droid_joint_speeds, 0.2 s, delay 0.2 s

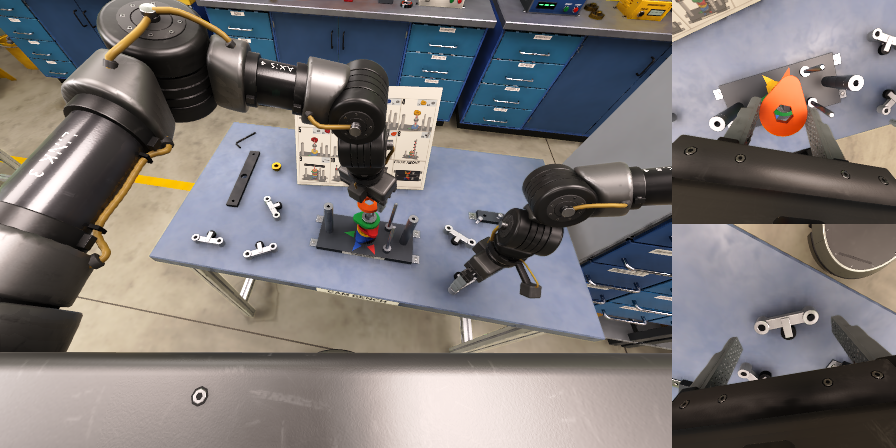R joints 91 52 -124 129 -62 -20 134, 357 -340 917, 0 0 -100, -46 89 0, 109. L joints 98 -5 -103 93 -68 -7 -31, 498 -79 1036, 21 -17 -96, -63 -78 0, 55. Torso joints 837. Base. Head 0 57. Camera 120 0 1519, 54 0 -84, 0 -100 0

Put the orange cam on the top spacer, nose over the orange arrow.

[0.00, 0.01, 0.00, 0.00, 0.00, 0.00, -0.01, 0.00, 0.00, -0.01, 0.00, 0.01, 0.00, -0.01, 0.01, 0.61, 0.000, 0.000, 0.000, 0.00, 0.00, 0.00]
